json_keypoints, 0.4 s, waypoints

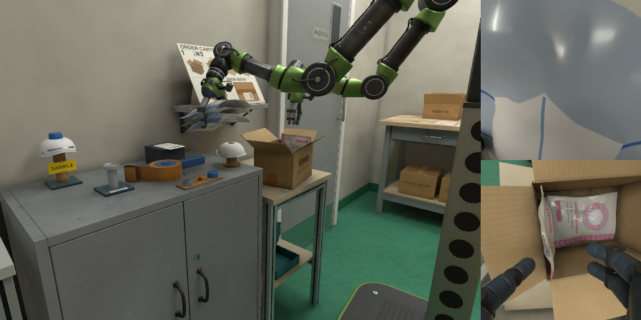R 586 -78 261, -2 17 -99, -12 98 17, 55, tips 0 -36 145, 12 36 147, -12 36 147. L 617 434 307, -9 -1 -100, 8 100 -2, 96, tips 0 57 145, 12 -55 146, -12 -56 146. Base. Camera -89 1180 436, 61 -75 -25, -78 -63 -1
{"right": {"points": [588.2, -98.0, 379.7, 590.5, -114.9, 255.1, 581.2, -41.3, 267.7], "thumb": [0.0, -36.4, 145.0], "index": [11.5, 35.9, 146.9], "middle": [-11.5, 35.9, 146.9]}, "left": {"points": [627.6, 435.7, 426.3, 621.6, 491.9, 305.6, 611.8, 376.4, 308.0], "thumb": [0.0, 57.2, 144.7], "index": [11.5, -55.5, 146.2], "middle": [-11.5, -56.2, 146.2]}, "base": [0.0, 0.0, 0.000]}

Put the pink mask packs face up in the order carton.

{"right": {"points": [586.7, -97.8, 371.3, 589.2, -115.4, 247.3, 579.4, -44.7, 258.0], "thumb": [0.0, -33.9, 145.0], "index": [11.5, 33.4, 146.4], "middle": [-11.5, 33.4, 146.4]}, "left": {"points": [627.4, 436.4, 427.2, 620.9, 485.1, 306.7, 612.6, 384.7, 308.7], "thumb": [0.0, 53.1, 145.2], "index": [11.5, -52.2, 146.7], "middle": [-11.5, -51.0, 146.3]}, "base": [-0.2, -0.6, 0.000]}
